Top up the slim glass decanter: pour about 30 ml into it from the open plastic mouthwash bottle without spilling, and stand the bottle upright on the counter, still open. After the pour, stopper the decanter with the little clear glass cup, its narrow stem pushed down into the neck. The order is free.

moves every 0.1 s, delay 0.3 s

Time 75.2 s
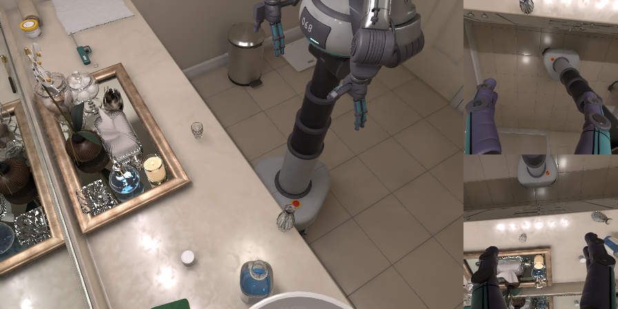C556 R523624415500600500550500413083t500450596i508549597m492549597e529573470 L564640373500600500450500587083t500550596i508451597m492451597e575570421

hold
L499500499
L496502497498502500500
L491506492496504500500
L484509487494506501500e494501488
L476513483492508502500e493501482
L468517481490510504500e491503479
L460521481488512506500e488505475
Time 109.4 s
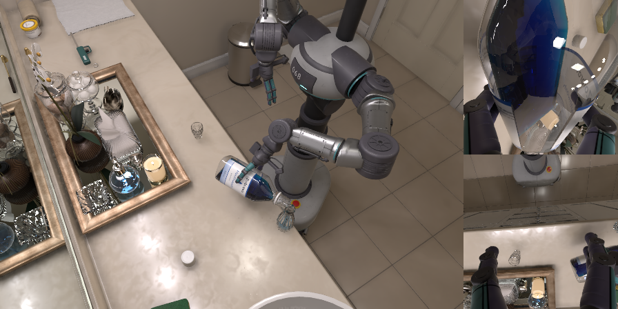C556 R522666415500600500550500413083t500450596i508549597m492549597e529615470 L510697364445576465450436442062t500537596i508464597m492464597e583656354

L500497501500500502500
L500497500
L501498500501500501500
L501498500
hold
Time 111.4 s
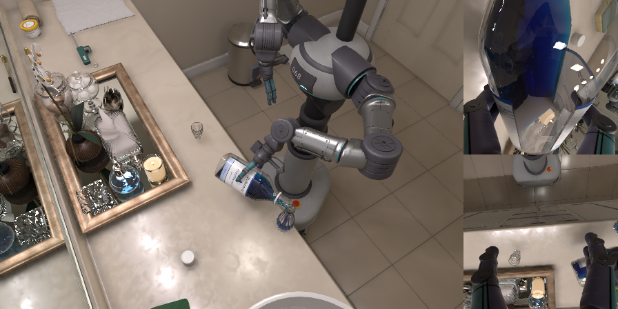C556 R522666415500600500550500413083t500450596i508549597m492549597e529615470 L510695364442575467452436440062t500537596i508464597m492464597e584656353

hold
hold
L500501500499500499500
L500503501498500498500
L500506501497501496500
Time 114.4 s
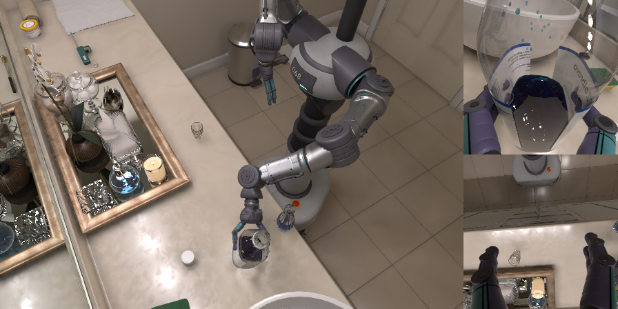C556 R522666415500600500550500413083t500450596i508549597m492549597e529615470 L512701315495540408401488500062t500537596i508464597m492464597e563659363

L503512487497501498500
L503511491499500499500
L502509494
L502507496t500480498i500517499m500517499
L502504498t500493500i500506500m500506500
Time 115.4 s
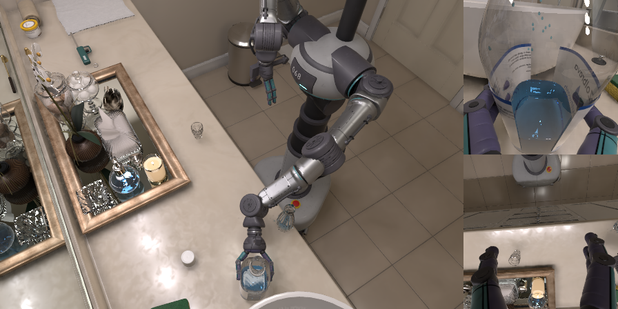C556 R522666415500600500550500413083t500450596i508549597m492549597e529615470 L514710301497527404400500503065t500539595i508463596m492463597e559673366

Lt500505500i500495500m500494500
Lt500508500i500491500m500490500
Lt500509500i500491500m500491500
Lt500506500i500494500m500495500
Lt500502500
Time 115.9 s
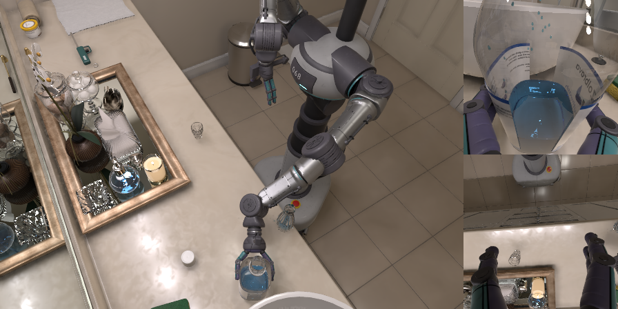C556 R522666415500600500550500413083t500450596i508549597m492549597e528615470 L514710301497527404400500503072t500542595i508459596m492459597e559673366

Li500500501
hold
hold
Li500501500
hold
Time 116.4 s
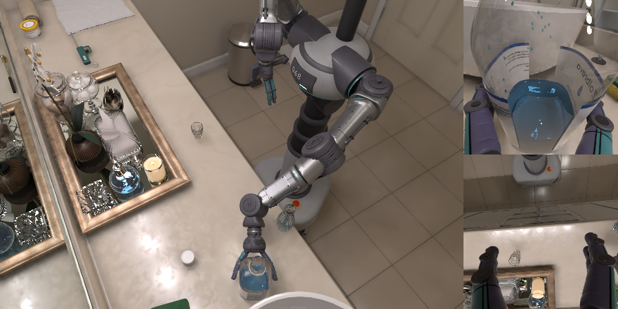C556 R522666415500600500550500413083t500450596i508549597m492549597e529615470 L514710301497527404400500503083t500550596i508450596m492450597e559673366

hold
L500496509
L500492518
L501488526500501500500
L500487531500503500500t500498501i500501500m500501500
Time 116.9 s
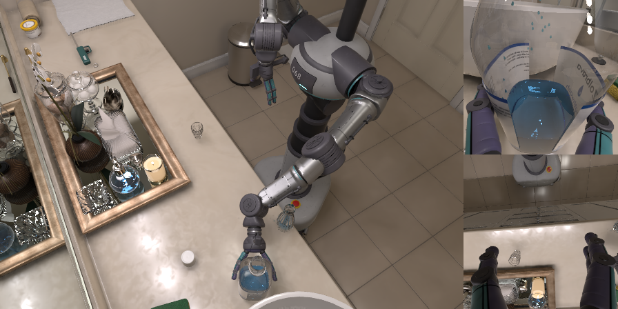C556 R522666415500600500550500413083t500450596i508549597m492549597e529615470 L514710301497527404400500503083t500550595i508451597m492450597e559673366

L498489535500506501500m500502500
L496492538500510501500t500497500i500502500e508483495
L494496537500514500500t500497501i500502501m500502501
L493499534499517500500t500490502i500507502m500507502
L492501533499519501500t500498500i500503500m500503500
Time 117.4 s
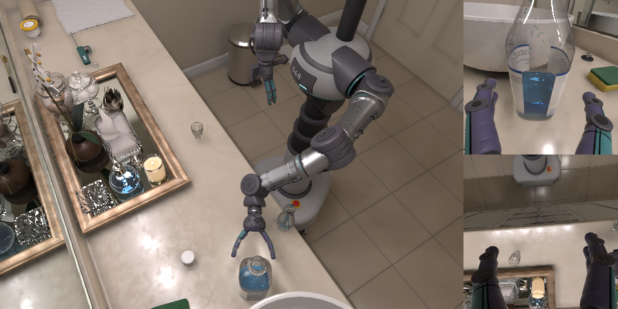C556 R522666415500600500550500413083t500450596i508549597m492549597e528615470 L514704315493527404400500508083t500549596i508452597m492451597e562661363

L491501533500520501500t500497501i500503501m500503501
L491501533500519501500t500491501i500508501m500508501
L491501532500519500500t500500499i500500499m500500499
L491501532500519500500t500500499i500501499m500502499
L491501532499519501500t500502498i500500498m500500498
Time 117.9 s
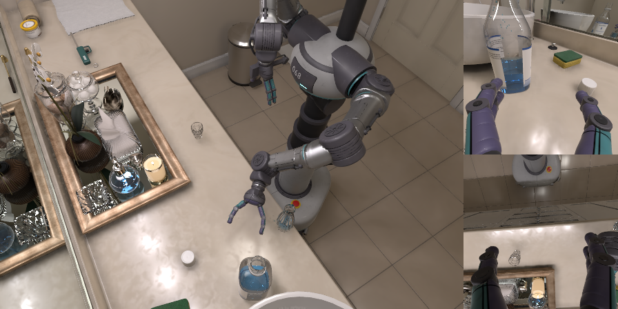C556 R522666415500600500550500413083t500450596i508549597m492549597e528614470 L509704334463526411408499538075t500543597i508457598m492456598e565655362

L491502532499519501500i500499499m500499499
L491502532500519501500t500493501i500504501m500504501
L491501532500519501500t500500499i500501500m500501500
L491501532500520501500t500497500i500504500m500505500
L491501532499520501500m500503499
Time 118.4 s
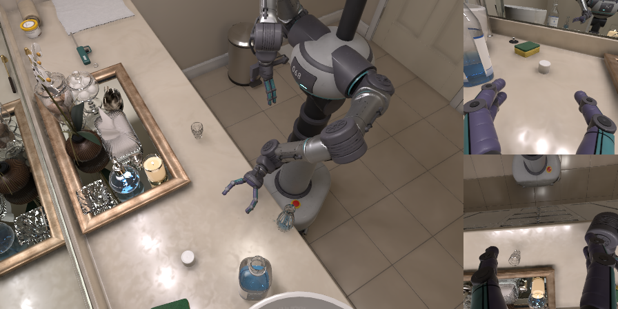C556 R522666415500600500550500413083t500450596i508549597m492549597e528614470 L504705351434525429426498568069t500541596i508460597m492460597e565653362

L491501532499519500500t500497500i500503500m500503500
L491501532500519500500i500503500m500502500
L490501532500519501500t500497500i500503500m500504500
L490501532499519501500t500490500i500509500m500510500
L490501532499519501500t500500499i500501500m500501500
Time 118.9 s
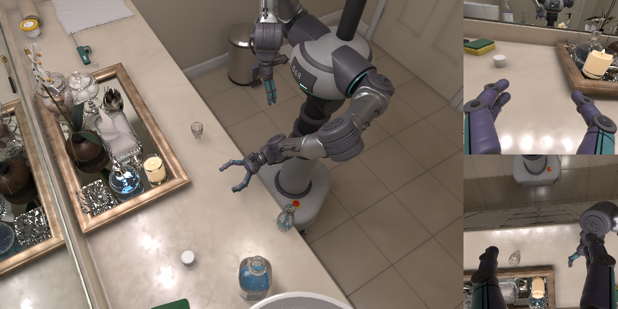C556 R522666415500600500550500413083t500450596i508549597m492549597e528614470 L499705369413524457455498589062t500537596i508463597m492464597e563653364

L490501531500519501500t500498500i500502500m500502500
L490501531500519501500t500504500i500497500m500496500
L491501532500519500500t500502500
L490501532500519500500
L490501532499519501500
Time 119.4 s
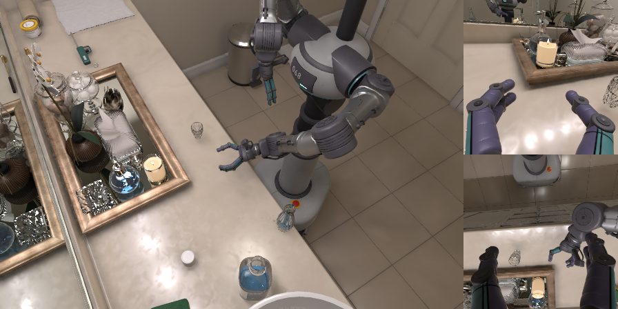C556 R522666415500600500550500413083t500450596i508549597m492549597e528614470 L493706386403522489489499599053t500533596i508468597m492469597e560654366

L490501531499519501500
L491501528500517501500
L493501523500514501500
L494501519500512500500
L495500514500509500500
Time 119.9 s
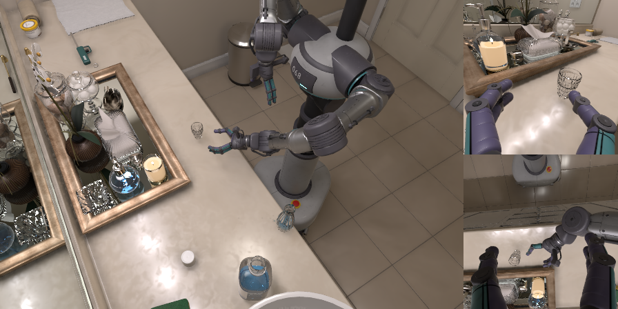C556 R522666415500600500550500413083t500450596i508549597m492549597e528614470 L487707404405522524524500597057t500534596i508466597m492467597e556656369

L498500508500505500500
hold
hold
L500499500
hold
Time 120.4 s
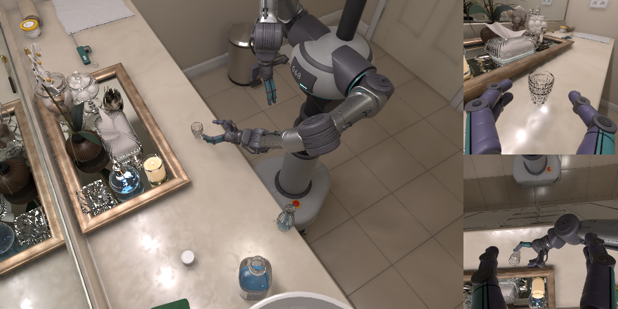C556 R522666415500600500550500413083t500450596i508549597m492549597e528614470 L485707413411521541542500591057t500535596i508466597m492467597e554659371

hold
L493506504
L486512507
L482512509
L482510509
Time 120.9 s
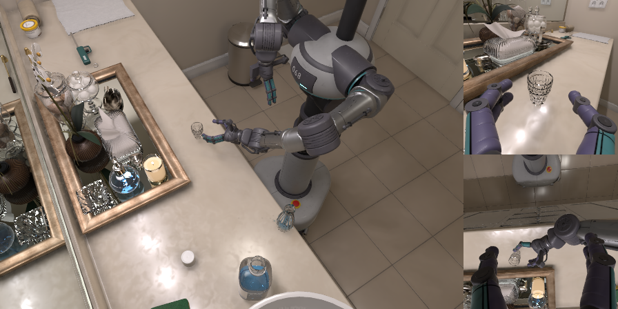C556 R522666415500600500550500413083t500450596i508549597m492549597e528614470 L485707413412521542542500591057t500535596i508466597m492467597e554659371

L485507507
L489504505
L494501503
hold
hold
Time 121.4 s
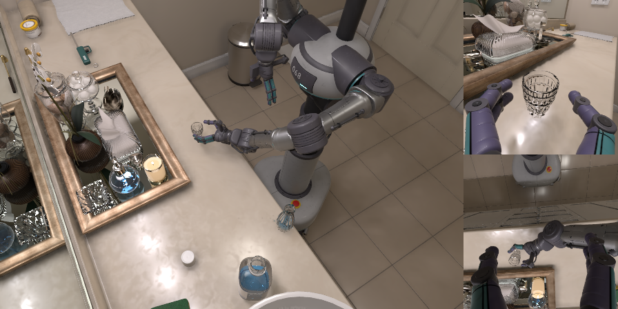C556 R522666415500600500550500413083t500450596i508549597m492549597e528614470 L476713417412521542543500591057t500535596i508466597m492467597e549666377

Lt500497500i500500499m500501500
Lt500494500i500504500m500504500
hold
Li500505500m500504500
Li500504500m500504500
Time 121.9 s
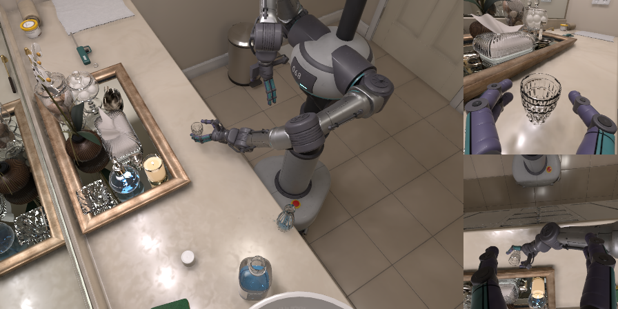C556 R522666415500600500550500413083t500450596i508549597m492549597e528614470 L475713418412521542542500591056t500534596i508466597m492467597e548667379

Li500504500m500505500
Lt500499500i500505500
Lt500497500i500505500m500505500
L500500500t500496500i500505500m500505500
Lt500495500i500505500m500505500
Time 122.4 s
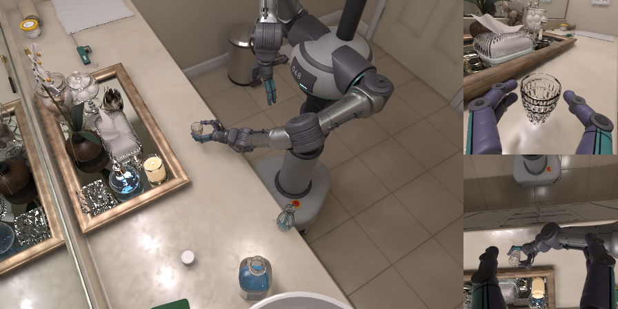C556 R522666415500600500550500413083t500450596i508549597m492549597e528614470 L475713418412521542542500591045t500529596i508472597m492472597e548667379

Lt500495500i500505500m500505500
Lt500495500i500505500m500505500
Lt500500499i500500499m500503500
Lt500488497i500509498m500509498
Lt500477492i500518494m500517494
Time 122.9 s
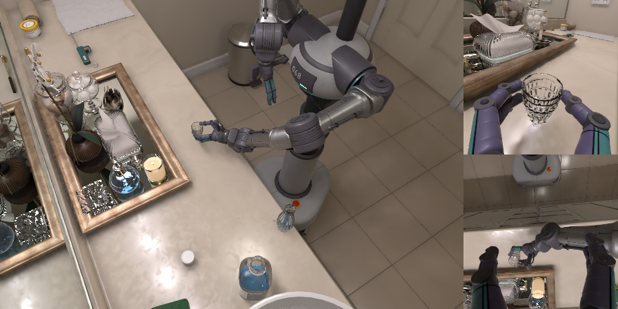C556 R522666415500600500550500413083t500450596i508549597m492549597e528614470 L475713418412521542542500591036t500525596i508478597m492478597e548667379

Lt500469486i500524491m500523490
hold
Li500524491m500524491
hold
hold
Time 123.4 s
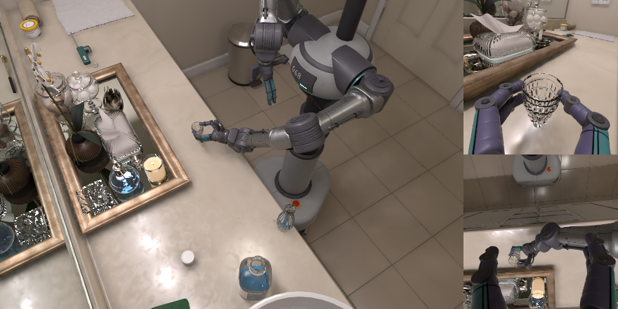C556 R522666415500600500550500413083t500450596i508549597m492549597e528614470 L475713418412521542542500591032t500523596i508479596m492480597e548667379

R500498500 L500498500
R500494500e500495500 L500494500e500495500
R501488500e500489500 L501488500e500489500
R501482500e500482500 L501482500e500483500
R500477500e501479500 L500477500e500478500
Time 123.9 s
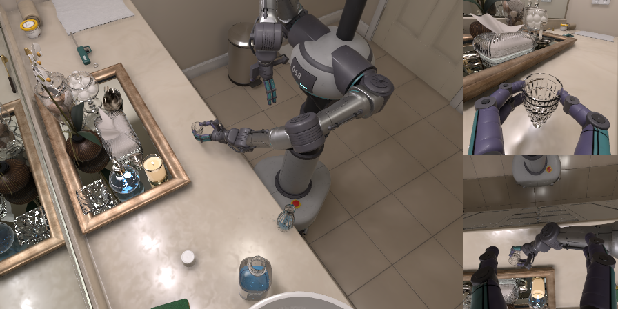C556 R522665415500600500550500413083t500450596i508549597m492549597e528614470 L475713418412521542542500591031t500522595i508479596m492480597e548667379

R500473500e501478501 L500473500e500474499
R500476500e501479500 L501475501e500476500
R500479501e500479500 L500478500e500479500
R500479500e500479500 L500479500e500480500
R501479500e500479500 L500479500e500480500
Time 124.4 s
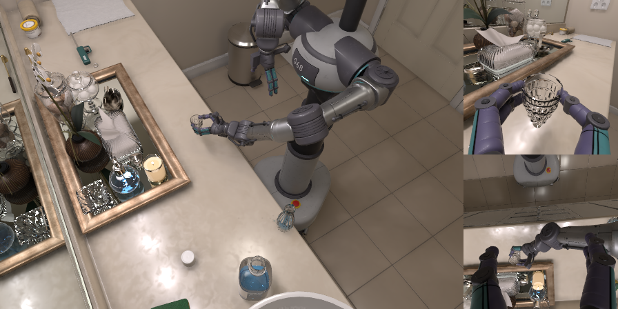C556 R522655415500600500550500413083t500450596i508549597m492549597e529605470 L475703418412521542543500591031t500522595i508479596m492480597e548657378

R501479500e500479500 L500479500e500479500
R500479500e500479500 L500479500e500479500
R500479500e500479500 L500478500e500479500
R500479500e500479500 L501479501e500479500
R500478501e500479500 L501479500e500479500
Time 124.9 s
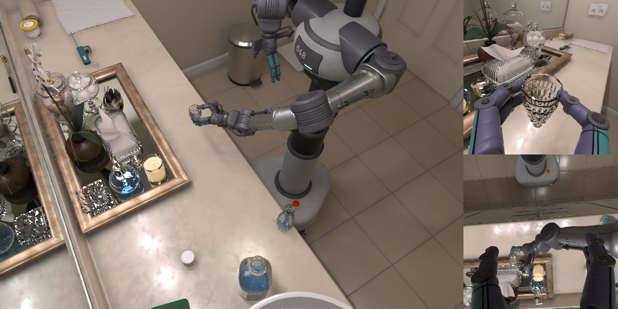C556 R523643415500600500550500413083t500450596i508549597m492549597e529594470 L475691418412521542542500591031t500522595i508479596m492480597e548645378

R500480501e500479500 L500480500e500480500
R501480500e500479500 L500479500e500480500
R501479500e500479500 L500479501e500479500
R500480500e499479500 L500480500e500480500
R500484500e499479500 L500484500e499483501
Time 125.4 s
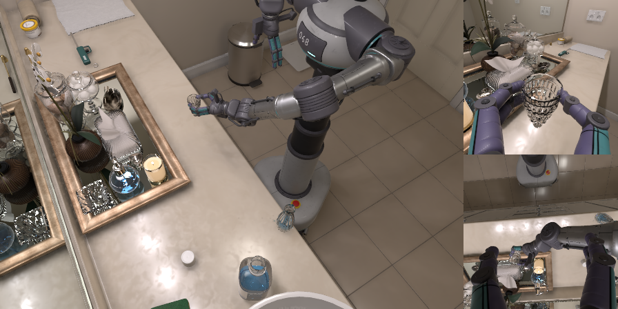C556 R522632415500600500550500413083t500450596i508549597m492549597e529583470 L475680418411521542542500591031t500522595i508479596m492480597e548634378

R500490500e499485500 L501489500e499489501
hold
L500499500
hold
hold
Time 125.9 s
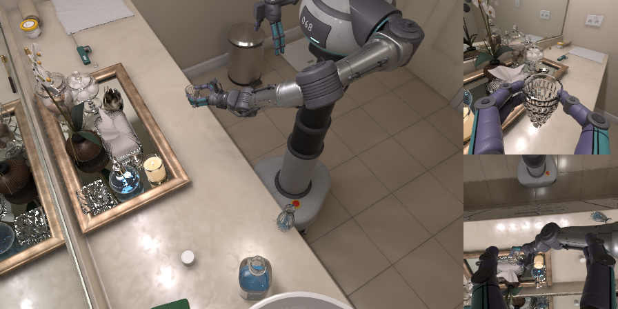C556 R522623415500600500550500413083t500450596i508549597m492549597e529572470 L475671418411521542542500591031t500522595i508479596m492480597e548625378

hold
L506500494
L512501487m500524490
R501499500 L517501480
L520502476
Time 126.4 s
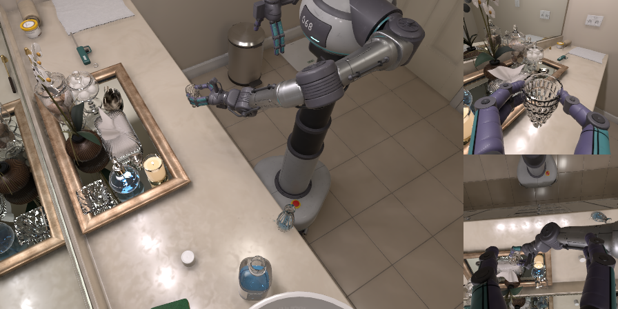C556 R522623415500600500550500413083t500450596i508549597m492549597e528572470 L475671418412521542542500591031t500522595i508479596m492480597e548625378

L524503471
L528503467
L530503465
L530503465
L530504465
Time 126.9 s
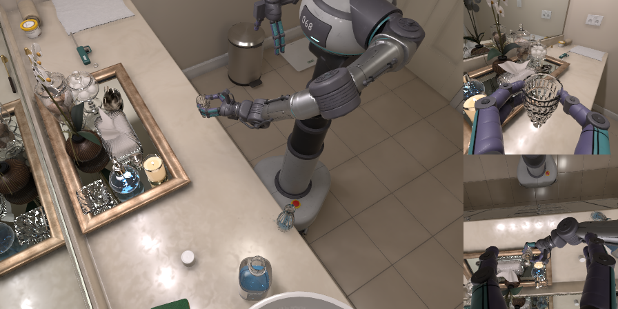C556 R522623415500600500550500413083t500450596i508549597m492549597e529572470 L484672407411521541542500591031t500522595i508479596m492480597e555623369

L530504465
L530504465
L530504464
L529503464
L529503465
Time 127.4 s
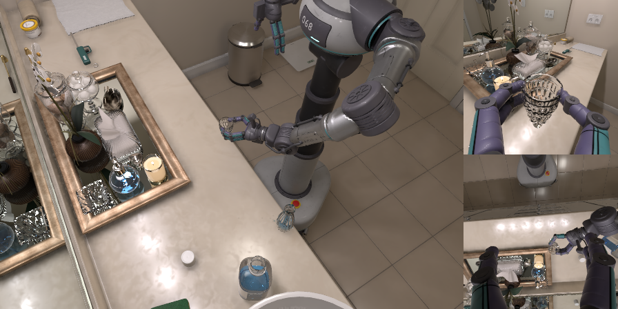C556 R523623415500600500550500413083t500450596i508549597m492549597e529572470 L500674388411521542542500591031t500522595i508479596m492480597e570622358

L530504466
L530504465
L530504465
L529504465
L529505465e515506497
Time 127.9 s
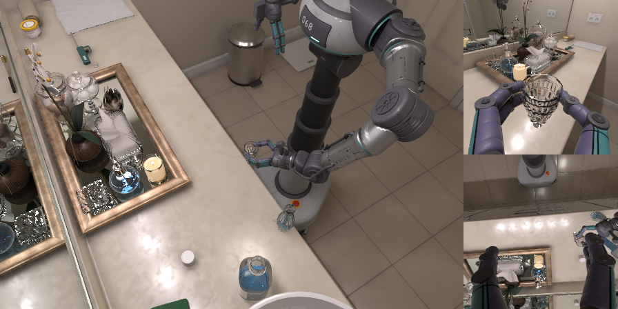C556 R523623415500600500550500413083t500450596i508549597m492549597e529572470 L516676369411521542542500591031t500522595i508479596m492480597e583620353

L529507466e513511497
L526507470
L522507475
L517506480
L512506484
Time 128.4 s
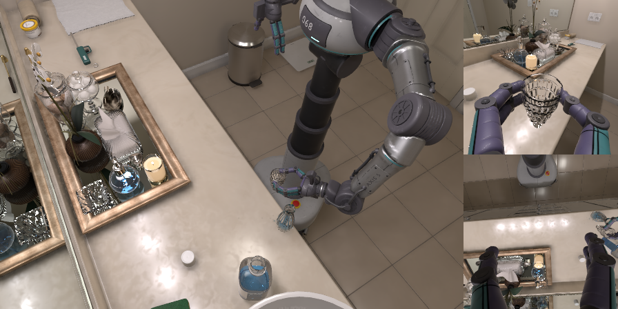C556 R523623415500600500550500413083t500450596i508549597m492549597e529572470 L532679350412521542542500591031t500522595i508479596m492480597e591622351

L507503491
hold
hold
hold
hold
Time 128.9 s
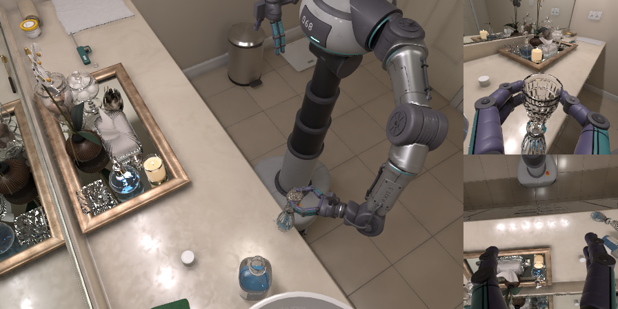C556 R523623415500600500550500413083t500450596i508549597m492549597e529572470 L541683341412521542543499590031t500522595i508479596m492480597e592628351

L499503501
L498507501
L498508501
L499508500
L500507500
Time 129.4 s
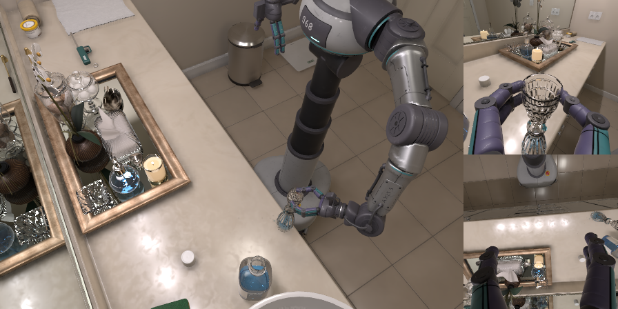C556 R523623415500600500550500413083t500450596i508549597m492549597e529572470 L540683341412521542542500591031t500522595i508479596m492480597e592628351

L501507500
L500506501
L500505501
L500505500
L500505500
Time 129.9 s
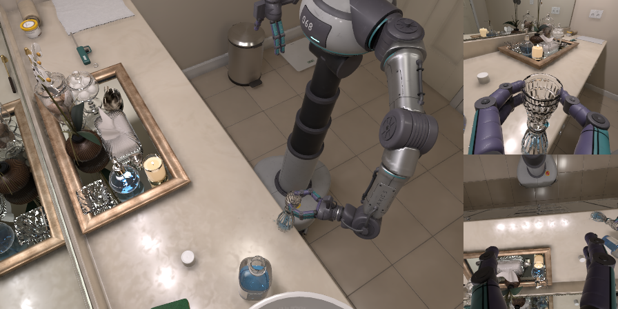C556 R523623415500600500550500413083t500450596i508549597m492549597e529572470 L540687341411521542542500591031t500522595i508479596m492480597e590632352

L500504500
L500504500t500472488m500525489
L500504501
hold
hold
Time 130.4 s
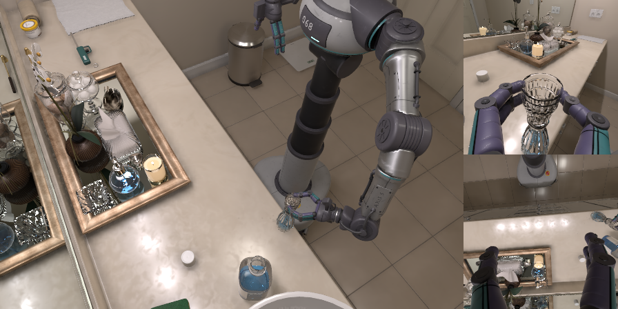C556 R523623415500600500550500413083t500450596i508549597m492549597e529572470 L540690341411521542542500591031t500522595i508479596m492480597e589635353

hold
L501501500
L501500500t500478492i500519494m500519493
L500500501t500492499i500507499m500507499
Lt500501500i500499500m500499500
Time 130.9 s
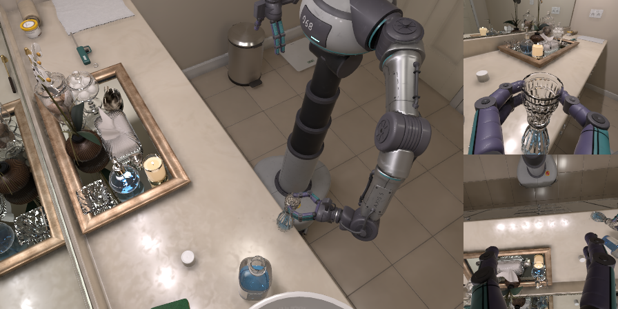C556 R523623415500600500550500413083t500450596i508549597m492549597e529572470 L540690341411520541542500591031t500522595i508479596m492480596e588636353

hold
Li500499500
Lt500500499m500499500
Lt500502500i500498500m500498500
Lt500507500i500493500m500492500
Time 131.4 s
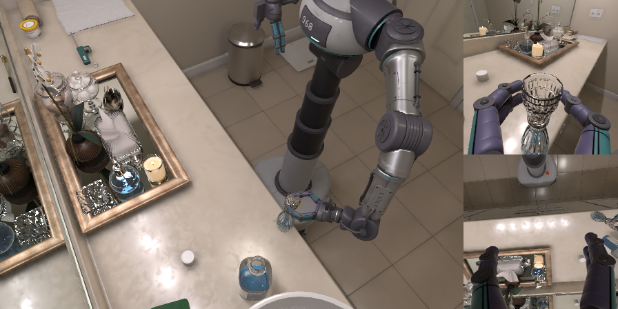C556 R523623415500600500550500413083t500450596i508549597m492549597e529572470 L540690341411521542542500591035t500524595i508477597m492478597e589635353

Lt500508501i500492500m500492500
Lt500505501i500494500
hold
hold
L501499499t500501500i500499500m500498500
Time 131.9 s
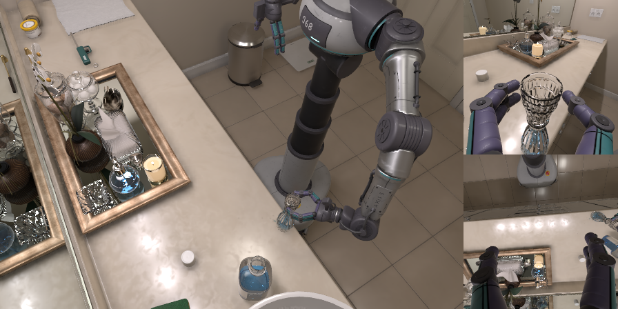C556 R523623415500600500550500413083t500450596i508549597m492549597e529572470 L540690341412521542542500591045t500529595i508472597m492473597e589635353

L506498497
L512497495i500499500
L519493491t500503500i500496500m500497500
L524489488t500502500i500498500m500499500
L525488489t500505500i500495500m500496500
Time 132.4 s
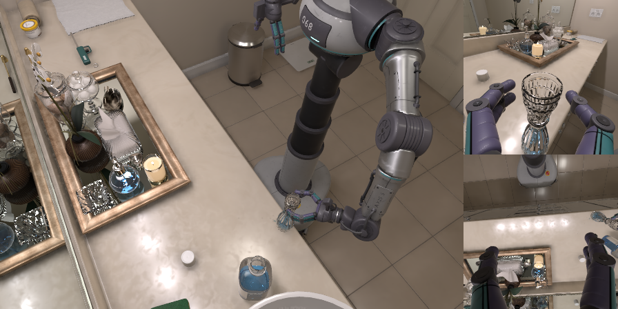C556 R523623415500600500550500413083t500450596i508549597m492549597e529572470 L541689340412521542542499591051t500532596i508469597m492469597e589635353

L521489491t500501500i500499500m500499500
L516490493t500504500i500496500m500496500
L512491494m500497500
L507495497e508499499
hold
